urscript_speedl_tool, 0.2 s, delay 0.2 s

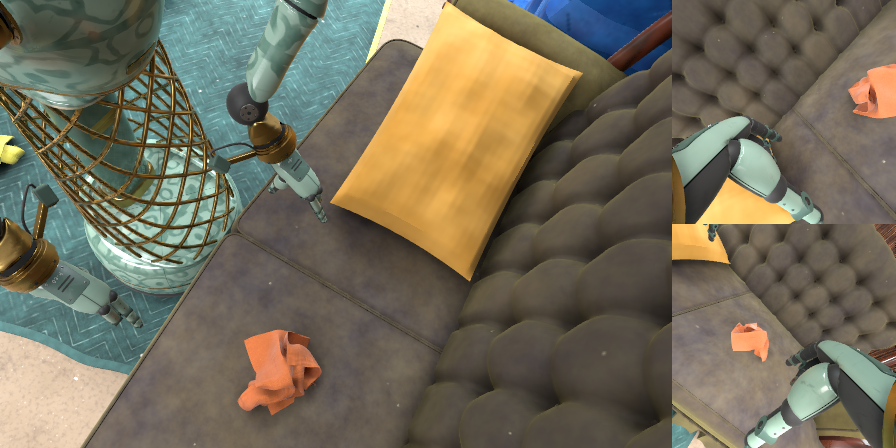R -235 667 160, 0 100 0, 87 0 -49, 61, tips 13 -10 103, 13 89 104, 5 37 70. L 21 700 346, 0 100 0, -87 0 49, 61, tips 13 11 103, 13 -89 104, 5 -37 63. Camera 1317, 11 91 41, 99 -12 0

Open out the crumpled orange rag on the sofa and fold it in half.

speedl(in_tool([0.023, 0.053, -0.010, -0.14, 0.02, -0.13]), a=5) # right
rq_move(88) # right
set_thumb([0.001, 0.044, 0.005]) # right
set_index([-0.003, -0.041, 0.003]) # right
set_middle([0.002, 0.008, -0.004]) # right
speedl(in_tool([-0.010, -0.011, -0.023, 0.01, 0.20, 0.05]), a=5) # left
rq_move(87) # left
set_thumb([0.000, -0.043, 0.004]) # left
set_index([-0.003, 0.041, 0.003]) # left
set_middle([0.000, 0.000, 0.000]) # left
